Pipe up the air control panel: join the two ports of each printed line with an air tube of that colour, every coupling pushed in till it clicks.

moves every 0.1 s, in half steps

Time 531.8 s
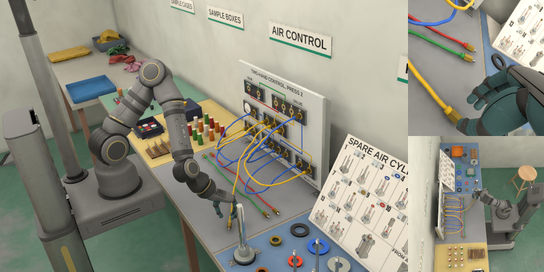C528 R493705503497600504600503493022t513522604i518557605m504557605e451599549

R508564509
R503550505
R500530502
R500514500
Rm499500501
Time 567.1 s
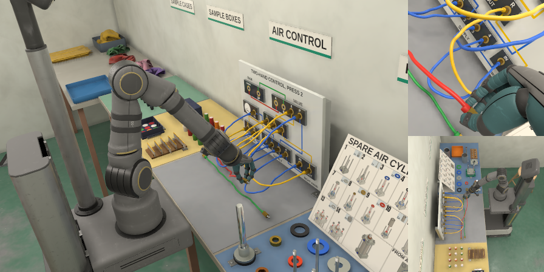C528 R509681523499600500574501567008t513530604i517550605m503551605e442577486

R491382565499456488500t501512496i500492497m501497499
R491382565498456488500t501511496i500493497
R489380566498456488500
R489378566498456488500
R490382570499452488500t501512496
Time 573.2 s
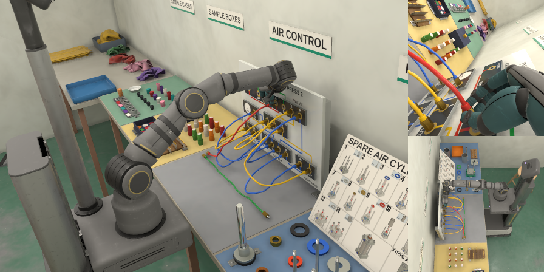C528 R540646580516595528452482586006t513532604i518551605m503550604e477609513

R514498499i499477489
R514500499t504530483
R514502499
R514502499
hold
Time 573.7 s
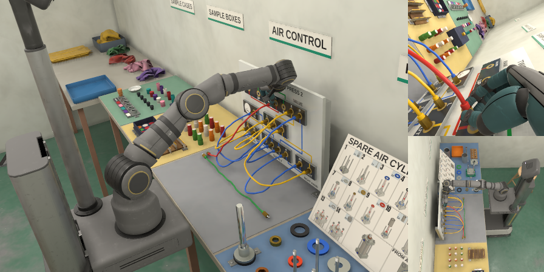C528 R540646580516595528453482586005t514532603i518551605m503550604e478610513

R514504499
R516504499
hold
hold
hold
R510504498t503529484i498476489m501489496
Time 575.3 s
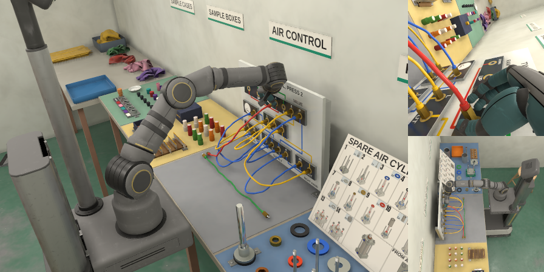C528 R540646580536588530453489587023t513521604i518557605m503557605e467598513

R482506494506504440500
R484506493506502440500
R485508495503500438500
R487508495503498438500
R487508495503494438500
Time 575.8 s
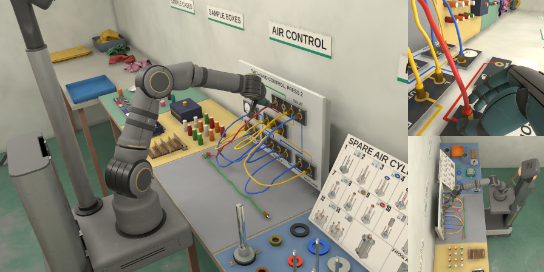C528 R538647579570564533453506588022t513522604i518557605m503557605e454587507

R488508492501492438500
R490508492501490438500
R491510494499490439500
R492508493499490439500
R495508495499492445500
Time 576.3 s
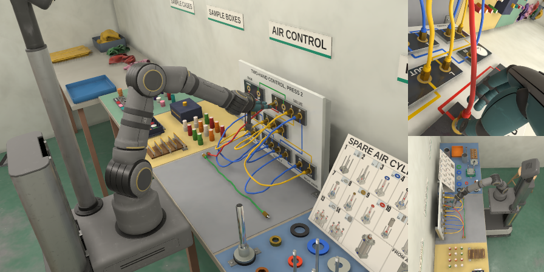C528 R536647578586533538453522586022t513522604i518557605m503557605e450584504

R497506495500494453500
R499502496500496469500
hold
R502498498
R502500498500500498500
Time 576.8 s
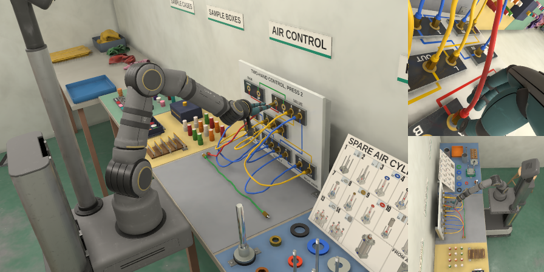C528 R536648578590510542457534584022t513522604i518557605m503557605e450585506

hold
hold
hold
R502500500t500504500i500495500m500495500
R502502502
R500502502502498500500i500495500m500495500
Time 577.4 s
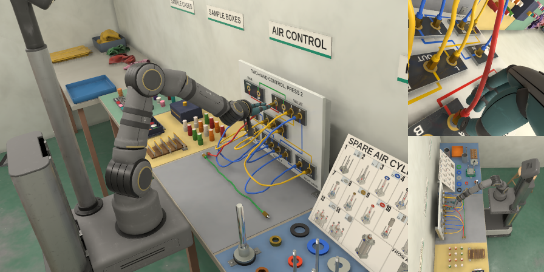C528 R536648578590510542458534584016t513524604i518554605m503553605e450585506

R500502500t500503501i500495500m500495500
Rt500503500i500495500m500495500
R502500498500500500500t500504500
Rt500501500i500498500m500499500
R504498499t500508498i500495498m500498499
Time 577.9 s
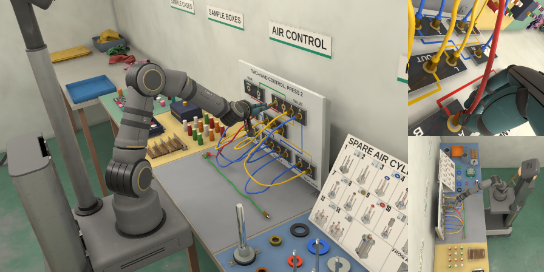C528 R536648578590510542457534584007t513529604i518548606m503548605e450585506

R508496498t500501500i500499500m500499500
R512494499t500505499i500496499m500498499
R516494501t500504499i499496499
R519496504t500505498i499495498m500498499
R522496506
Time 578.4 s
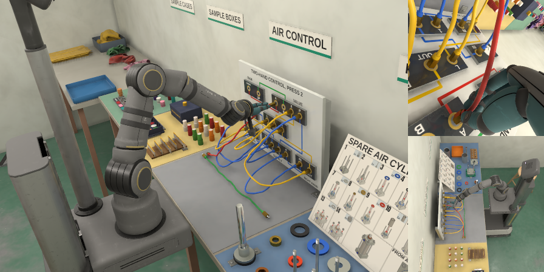C528 R536648578590510542457534584002t513532604i518547605m503546604e450585507

R524496507t500504499
R526496509
R528498508
Rt501507498i500494498m500500501
Rt501509497i500494498
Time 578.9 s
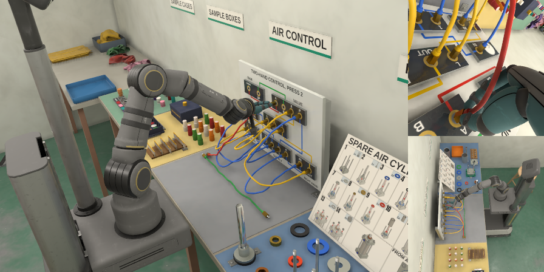C528 R538647579590510543457534583003t513529604i517546605m504543602e452586508

Rt501511497i500493498m500500502
Rt501512496
Rt501513496i499493498m500500502
Rt501514496i499492497
Rt501515495m500499502
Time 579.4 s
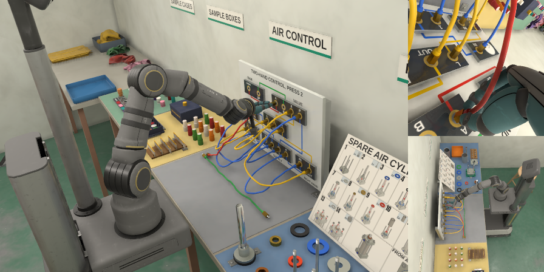C528 R538647579590509543457534583002t513529604i518545605m504543602e452586508

R519502502t502516494i499491496m500499501
R519504502t502517494i499490496m500498501
Rt502518493i499489495
R521504504i499490496
Rt502516494
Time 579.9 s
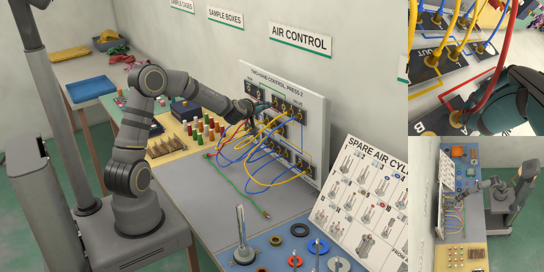C528 R538647579590509543457534583002t513529604i518545605m503543602e452586508

R523504503i499491496m500499501
R523502503t501515495
R523502503t501514495i499492497
Rt501515495i499492497
Rt501516494i499491496
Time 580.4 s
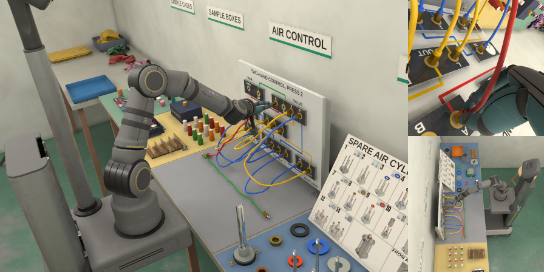C528 R539647579590509543457534584002t514529604i518545605m503542602e452587508

Rt501517494
Rt501515495
R510502498t500512496i499494497m500502502
R501502494t500502498i500503499m500508503
R496502491t499494500i500510500m499513503
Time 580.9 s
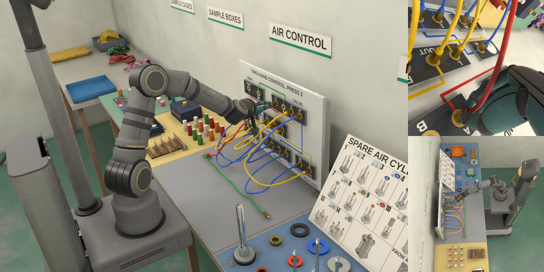C528 R539647579590509542457534584004t514530604i518548605m503544602e452587508

R490502490t499492500i500510500m500514503
R486502491t499491501i500509501m500513503
R484498491t499495500i500504500m501505501
R486498491t500498500i500501500m501501500
R488498492
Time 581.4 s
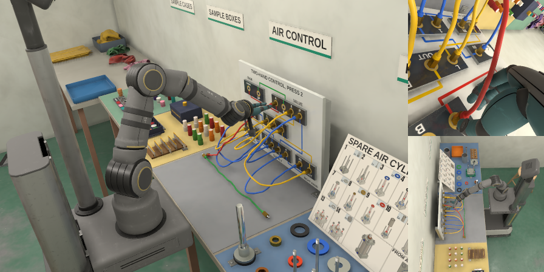C528 R536648577590510542457534584023t513522604i518557605m504558605e450585506

R492500493m500499500
hold
hold
hold
R484486493495500513500
R468474484487498527500
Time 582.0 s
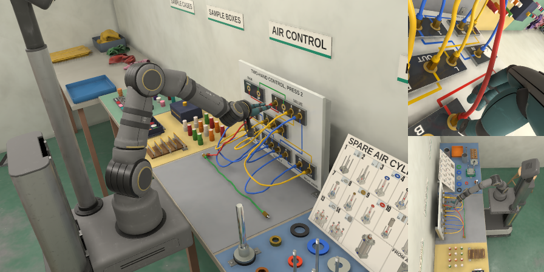C528 R535648577590510542457534584023t513522604i518557605m503557605e449584505

R453460473480498541500
R449454464475496548500
R456456456470492551500
R461462449466488554500
R469474439463486555500
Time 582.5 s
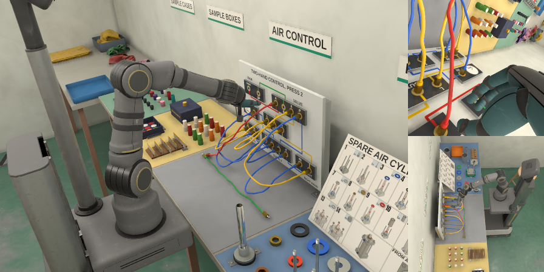C528 R525640571579544542442531576023t513522604i518557605m503557605e444578492

R472482434459482556500
R473488432459480556500
R476490434459478556500
R476492434459478556500
R476490436460478553500
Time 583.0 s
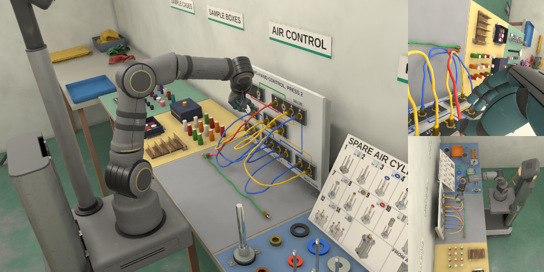C528 R518638557550580533423525558023t513522604i518557605m503557605e447580495

R477490437462478553500
R478492443464478551500
R481494451469480545500
R484496461475484536500
R490496473485490524500
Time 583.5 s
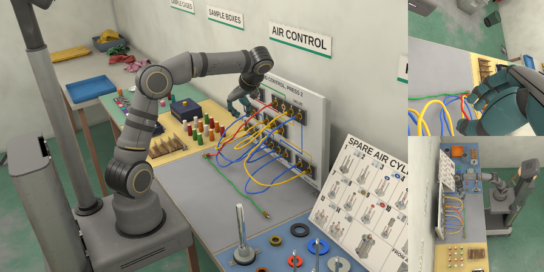C528 R513637546518597516410510542023t513522604i518557605m503557605e457586502

hold
hold
hold
R500500500
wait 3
R500502500
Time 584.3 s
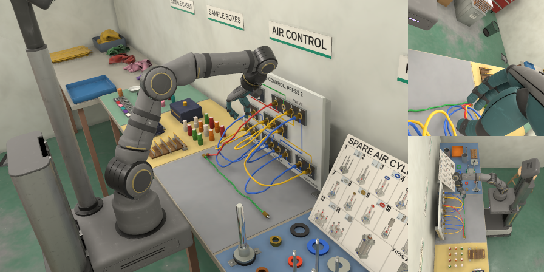C528 R512637544512598513409506540023t513522604i518557605m503557605e459587503

hold
hold
hold
hold
B500505500
B500515500
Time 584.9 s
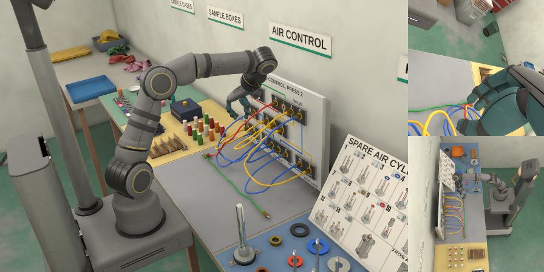C528 R512638544512598513409506540023t513522604i518557605m503557605e458587503

B500529500
B499541500
B499551500
B499559500
B499566500
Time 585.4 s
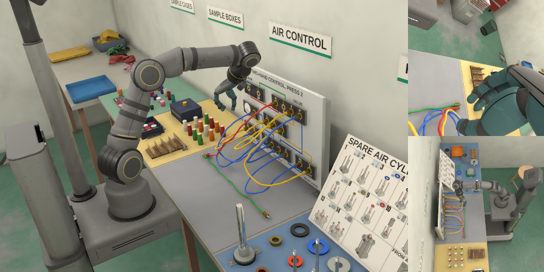C528 R502637562512598513409506540023t513522604i518557605m503557605e449587521

B499570500
B499572500
B499571501
B499568501
B499563500
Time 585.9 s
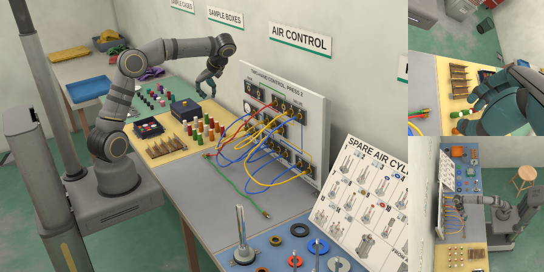C528 R484638597512598513408506540023t513522604i518557605m503557605e432587552

B499555500
B499545500
R503498495 B500534500
B500521500
B500509500
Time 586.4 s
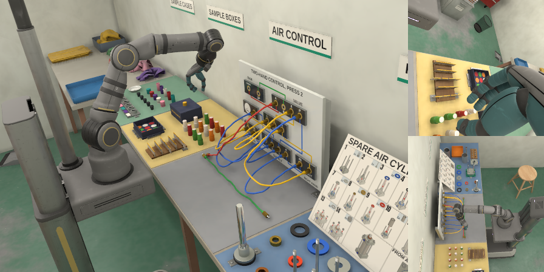C528 R476637612512598513409506540023t513522604i518557605m503557605e423587570

hold
hold
hold
hold
hold
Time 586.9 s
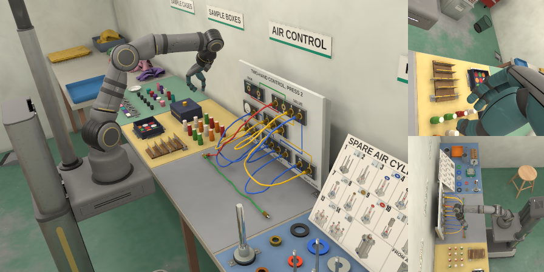C528 R476637612512598513408506540023t513522604i518557605m503557605e423587571

hold
R502530500496488503500
R504564501493476504500
R504606501489462506500
R507628503487456507500
R506644501486450509500
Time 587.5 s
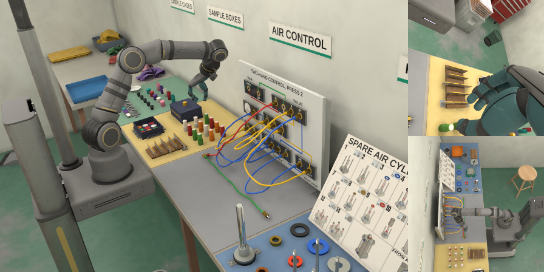C528 R476651613508599510403505524023t513522604i518557605m503557605e427592576

R507648503483448508500
R506652501485448507500
R504650501487448507500
R502646500491452504500
R500638498495456503500
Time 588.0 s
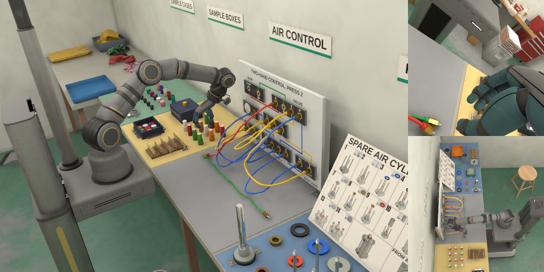C528 R477682613500600501401500487023t513522604i518557605m503557605e436609586

R500620498498464500500
R499594496500472500500
R500558498
R500528498
hold
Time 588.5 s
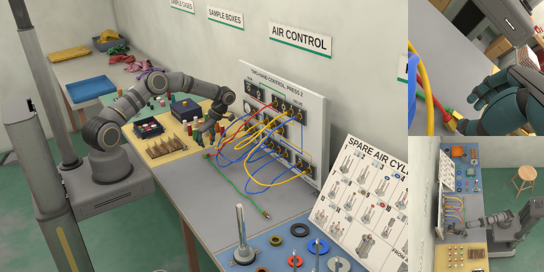C528 R477699613500600500405500469023t513522604i518557605m503557605e439620591

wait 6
R502498498
hold
hold
R502506498487496495500
R502514498473494489500e484534530
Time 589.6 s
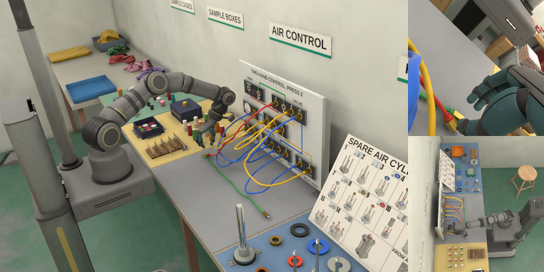C528 R477700612500600499405500469023t513522604i518557605m503557605e438620591

R502522498460492486500e478554539
R504524497458492486500e478568539
R505530495467494489500e484566530
R506536491476494491500
R513536493489494494500
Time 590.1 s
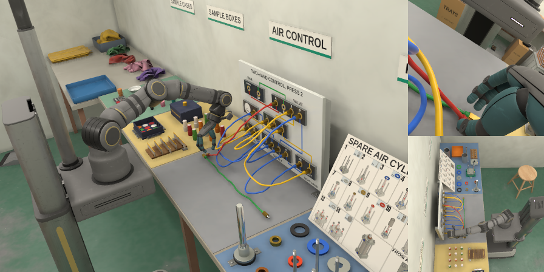C528 R478705611509596475407500464023t513522604i518557605m503557605e435632597

R522528497493490497500
R533518503500488500500
R538510506500486500500
R528504506500488500500
hold
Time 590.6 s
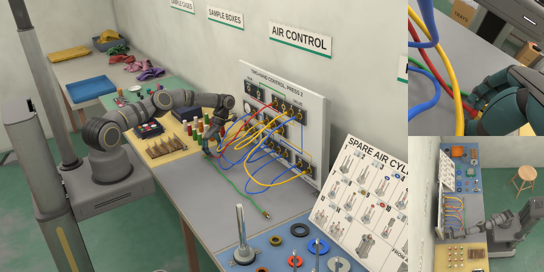C528 R484709611512596473410500457023t513522604i518557605m503557605e440642595

Rm500499500
hold
hold
R494500501
R488502502m500498499
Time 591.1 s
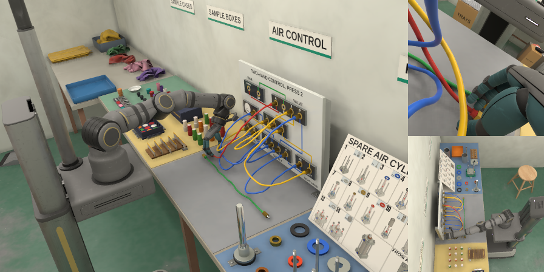C528 R484709612513595473410500456023t513522604i518557605m503557605e440643594

R483504508
R484506510
R486510513m500499500
R490514510m500500501
R495512507
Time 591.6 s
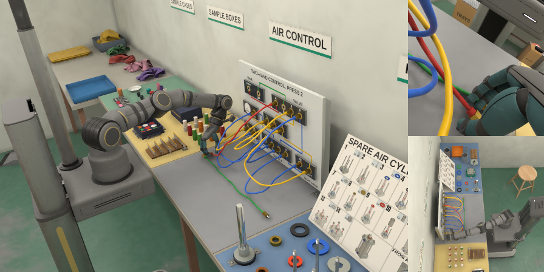C528 R481711614513595473410500456022t513522604i518557605m504556605e438643596

hold
hold
Rm499502501
hold
R500504498502500500500m499503501
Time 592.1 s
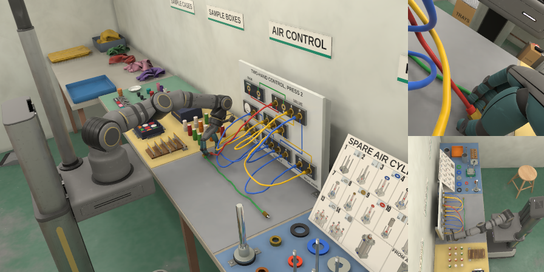C528 R481711614513595473410500456022t513522604i518557605m504555605e438644596

hold
Rm499503501
Rm499504501
R502504500
hold
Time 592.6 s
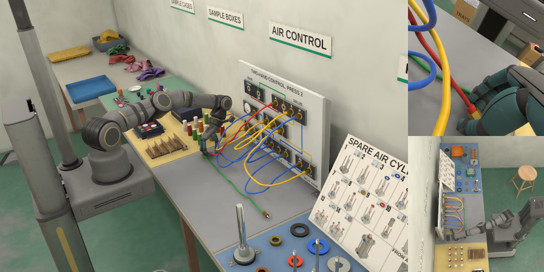C528 R481711614513596474410500456022t513522604i518557605m503556605e438643596

hold
Rm500503501
hold
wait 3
R500502500500506498500
R498500502498512498500m500501500
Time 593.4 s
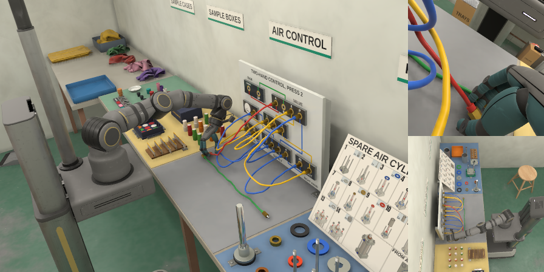C528 R481711614513596474410500456023t513522604i518557605m503558606e438643596

R497502507498518498500
R496504509498518498500
R497504507498514498500
Rm499500500
Rm499500501
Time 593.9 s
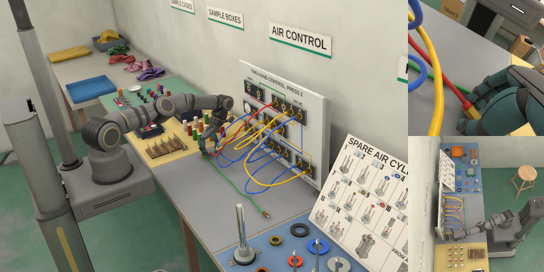C528 R480711616511595471406500465023t513522604i518557605m504557605e440647593

hold
hold
hold
hold
hold
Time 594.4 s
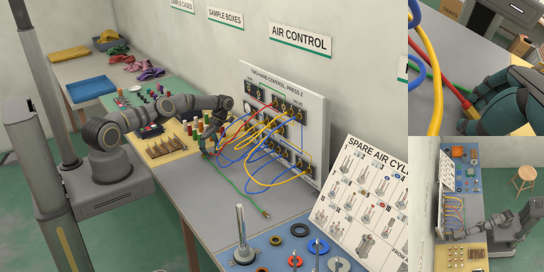C528 R480712616510595471406500466022t513522604i518557605m503556606e441648593

Rt500501500i500498500m500497500
Rt500504501i500496501m500495500
Ri500496500m500494499
Rt500504500i500495500
Rt500506500i500495500m500497500
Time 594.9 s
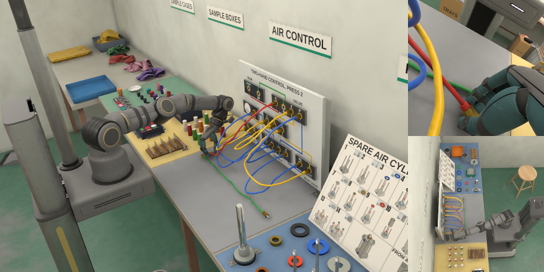C528 R480712616511595471406500466014t513525605i518553605m503551605e440648593

Rt500504499i500498500m500499500
Rt501510497i499494498m500497499
Rt501516494i499490495m501495497
Rt502517493i499488495m501494497
Rt502517494i499488495m501493497
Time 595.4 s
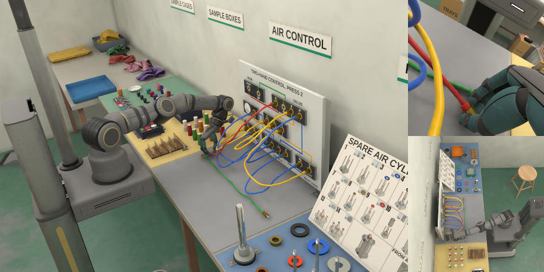C528 R480712616511595471406500466008t513529604i517550605m504550605e440648593

hold
hold
R500478498i500488496
R499456494502504500500
R489440478504518501500
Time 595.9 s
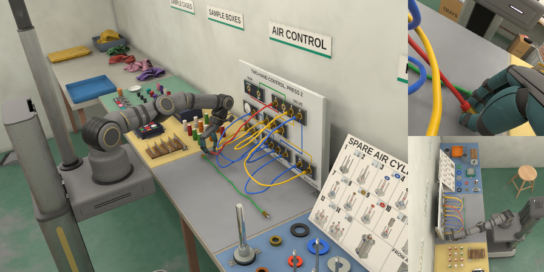C528 R480711616511595471406500466008t513529604i517550605m504549605e440645594

R479438457507534503500e464390522
R469444441509548504500
R466444436511556504500
R470432443515558503500
R476412456519556502500
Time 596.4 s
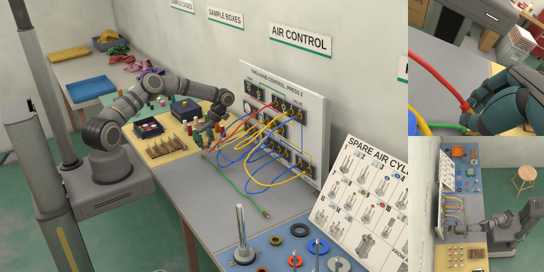C528 R475699607502597475400500492008t513529604i517550605m504549605e433622596

R484388471521552502500
R490374482523546501500
R494366489523544501500
R497364495524542499500
R497362495524542499500
